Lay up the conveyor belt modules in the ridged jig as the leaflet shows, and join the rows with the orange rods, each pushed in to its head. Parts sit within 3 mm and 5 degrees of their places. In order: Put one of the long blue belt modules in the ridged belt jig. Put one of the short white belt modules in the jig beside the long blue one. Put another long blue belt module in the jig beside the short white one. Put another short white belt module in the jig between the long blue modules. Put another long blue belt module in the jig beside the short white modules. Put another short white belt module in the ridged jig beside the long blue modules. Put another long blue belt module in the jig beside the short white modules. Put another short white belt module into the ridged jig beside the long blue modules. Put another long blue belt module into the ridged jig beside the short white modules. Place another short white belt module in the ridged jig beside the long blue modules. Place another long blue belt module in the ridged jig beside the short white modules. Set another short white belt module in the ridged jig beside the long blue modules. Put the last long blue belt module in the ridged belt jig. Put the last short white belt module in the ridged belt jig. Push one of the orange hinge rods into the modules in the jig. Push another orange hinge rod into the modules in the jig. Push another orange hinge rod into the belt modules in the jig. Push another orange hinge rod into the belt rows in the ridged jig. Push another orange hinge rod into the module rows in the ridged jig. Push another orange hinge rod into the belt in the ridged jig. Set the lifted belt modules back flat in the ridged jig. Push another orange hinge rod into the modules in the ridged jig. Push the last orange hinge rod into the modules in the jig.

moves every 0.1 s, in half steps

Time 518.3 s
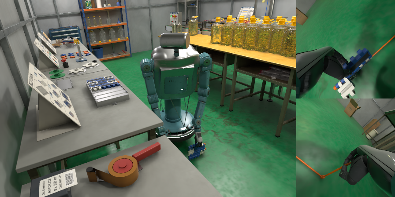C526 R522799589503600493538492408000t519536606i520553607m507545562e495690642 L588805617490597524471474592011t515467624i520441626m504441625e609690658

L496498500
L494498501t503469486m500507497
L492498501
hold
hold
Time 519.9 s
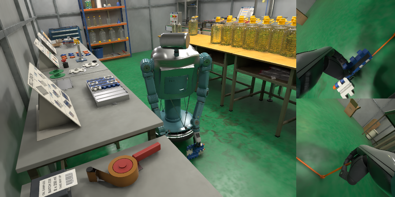C526 R522799589503600493538492408000t519536606i520553607m507545562e495690642 L585805617490597524471474592011t514467624i520441626m503441625e607690657

hold
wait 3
L497498499
hold
L497500497
L497500497
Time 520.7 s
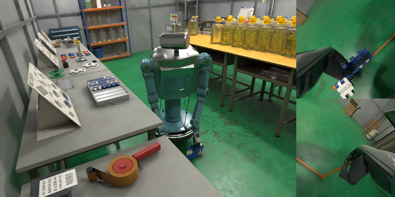C526 R522799589503600493538492408000t519536606i520553607m507545562e495690642 L584805617490597524471474592011t514467624i520441626m503441625e607690657

L495498498
L493498499
L492498497
L491498495
L492500497
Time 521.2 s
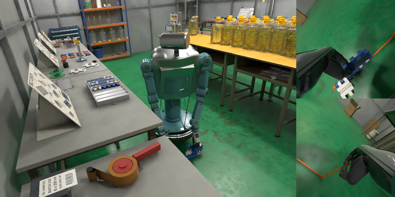C526 R522799589503600493538492408000t519536606i520553607m507545562e495690642 L582805616490597524471474592011t514467624i520441626m503441625e605690656

L492500497
L491498495
L491498495t506469486i499526487
L491498495
L491498495
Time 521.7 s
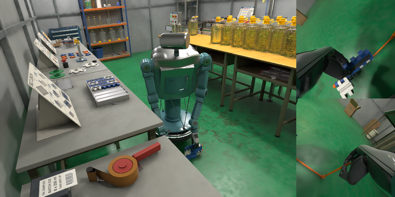C526 R522799589503600493538492408000t519536606i520553607m507545562e495690642 L580805615490597524471474592011t515467624i522442626m503441625e604690655

L491498495i497523489
Ri500497498 L491498495
L491500495
L492500497i495521490
L493498499
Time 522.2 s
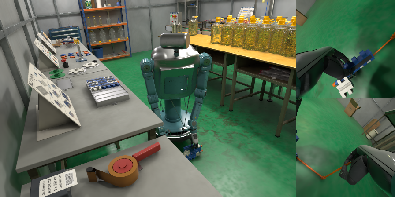C526 R522800589503600493539492408000t519536606i519553607m507545562e495690642 L578805614490597524470474592011t517467625i528443625m503441625e602690653

L495498498i494520491
L495498498i491516493
hold
hold
L499500498i493521490m501509496
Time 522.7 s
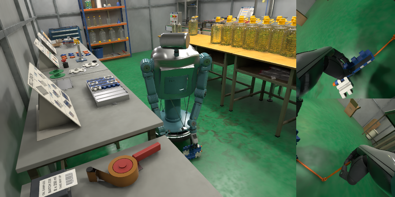C526 R522800589503600493539492408000t519536606i519553607m507545562e495690642 L577805614490597524471474592011t516466624i525441626m503440625e601690653

hold
hold
L500498500i491519491m501510496
hold
Lt505468486i491520491
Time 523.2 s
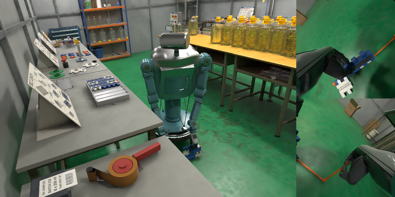C526 R522800589503600493539492408000t519536606i519553607m507545562e495690642 L577805613490597524471474592011t515466624i524441626m503440625e601690652

Li495524489
Li497525488
Lt507469486i500527487
hold
Li497525488
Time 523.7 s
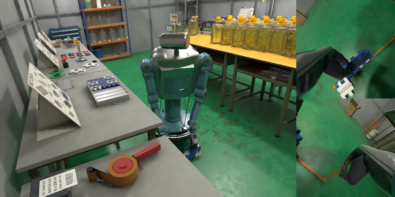C526 R522800589503600493539492408000t519536606i519553607m507545562e495690642 L577805613490597524471474592011t515467624i522441626m504441625e601690653

hold
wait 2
R497500499
R496500500501500497500
R494500501500500496500e478502494
R493500499500500496500e477502493
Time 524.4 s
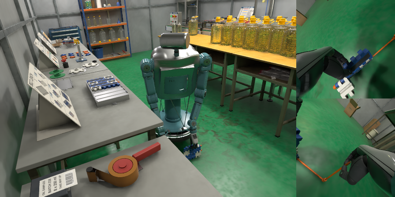C526 R521799589505600493538492408000t519536606i519553607m507545562e493690642 L577805613490597524471474592011t516467624i522441626m504441625e601690653

R490502498499500494500e482502493
R490502498501500493500e483502492
R491500500501500493500
R491500500501500493500
R488502498499500494500
